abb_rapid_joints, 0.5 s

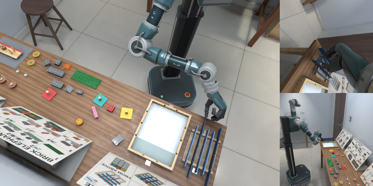R joints 28 31 -55 108 11 -59 -9, 536 -25 77, 49 -29 -82, 50 87 0, 15, tips 15 32 125, 23 62 125, 6 62 125, -10 40 66, -22 39 60. Torso joints 740. Base. Camera 816 -410 901, -46 7 -89, 9 100 3
MoveAbsJ [28.3,30.8,-55.1,108.5,11.0,-58.7,-8.9], vmax, fine, tool0;
g_MoveTo 15.4;
Set_thumb [14.7,31.5,124.7];
Set_index [23.2,62.1,125.2];
Set_middle [6.0,61.9,125.0];
Set_ring [-10.1,40.3,66.2];
Set_little [-21.5,39.1,59.5];
Set_torso [739.5];
Set_base [0.0,0.0,0.0];

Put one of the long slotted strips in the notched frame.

MoveAbsJ [27.9,31.4,-54.9,101.2,11.8,-50.3,-10.5], vmax, fine, tool0;
g_MoveTo 14.4;
Set_thumb [14.5,31.7,124.0];
Set_index [23.3,61.6,125.2];
Set_ring [-10.1,40.4,66.5];
Set_little [-21.2,39.3,59.8];
